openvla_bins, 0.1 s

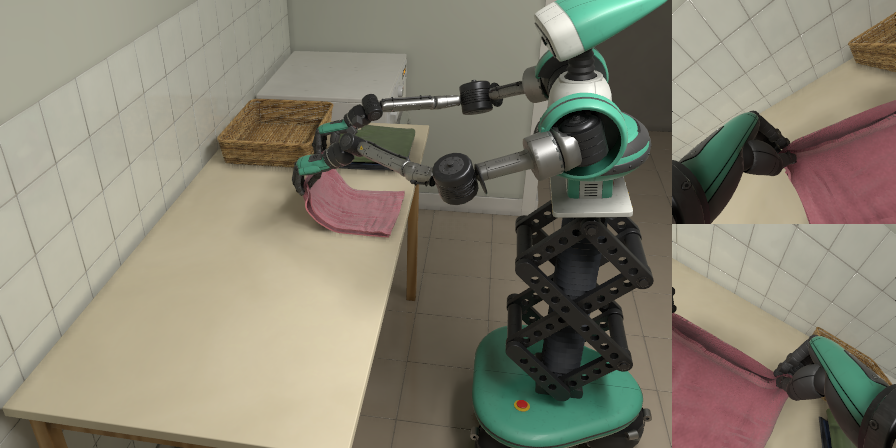R -45 -207 2122, -26 87 42, -94 -33 9, 0, tips 13 42 124, 22 52 126, 2 52 127, -13 47 121, -28 49 109. L -89 -107 1958, -20 73 66, 96 28 -1, 0, tips 20 -38 125, 22 -55 127, 2 -49 126, -13 -47 122, -28 -49 109. Base. Camera 1046, -4 -86 -52

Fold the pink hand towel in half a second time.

128 128 128 128 128 128 0 128 128 128 128 128 128 128 128 128 128 128 128 128 128 128 128 128 128 128 128 128 0 128 128 128 128 128 128 128 128 128 128 128 128 128 128 128 140 128 128
